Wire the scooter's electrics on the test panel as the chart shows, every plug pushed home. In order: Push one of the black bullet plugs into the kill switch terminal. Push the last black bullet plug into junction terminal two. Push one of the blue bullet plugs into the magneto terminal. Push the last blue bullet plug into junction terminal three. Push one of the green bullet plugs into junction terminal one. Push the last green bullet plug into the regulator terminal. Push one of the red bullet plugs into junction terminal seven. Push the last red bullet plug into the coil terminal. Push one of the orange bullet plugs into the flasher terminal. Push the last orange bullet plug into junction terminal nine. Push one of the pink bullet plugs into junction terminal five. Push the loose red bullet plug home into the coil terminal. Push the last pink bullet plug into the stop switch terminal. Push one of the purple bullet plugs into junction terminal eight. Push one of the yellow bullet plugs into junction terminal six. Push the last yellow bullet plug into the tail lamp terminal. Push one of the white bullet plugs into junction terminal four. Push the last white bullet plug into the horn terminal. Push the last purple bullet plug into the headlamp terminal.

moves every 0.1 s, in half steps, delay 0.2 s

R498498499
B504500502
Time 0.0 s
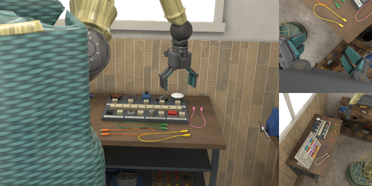C520 R542624604500600500594500534112e491463569

B514500508
B528500516
B540501524
R493504512 B549501530
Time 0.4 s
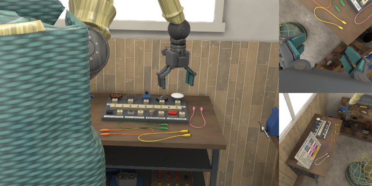C520 R539624608500600501593500536112e489463572

B555502532
B556502533
B554502530
B548501527
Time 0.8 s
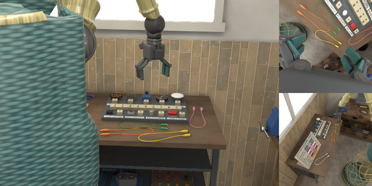C520 R515625641500600500590500544112e471463597

B539501522
B526500515
R505496491 B513500506
B510500495
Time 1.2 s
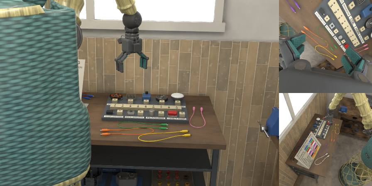C520 R493625666501600499586500551112e451463620

B518500480
B531499465
R495504509 B542498452
R499504507 B550497443
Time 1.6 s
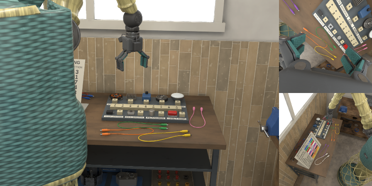C520 R497624666500600500588500548112e449463625

R504500498 B555497438
B556497437
B553497440
R497500500 B546498448
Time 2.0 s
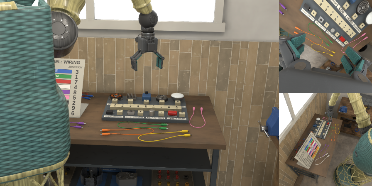C520 R515624667500600500595500532112e461463633

B537498460
R498498496 B524499474
B511499490
R494494498
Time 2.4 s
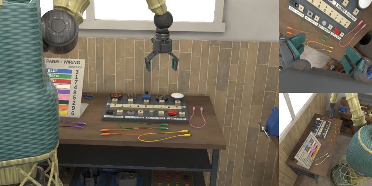C520 R530625665500600500598500517112e473463639

hold
hold
hold
hold
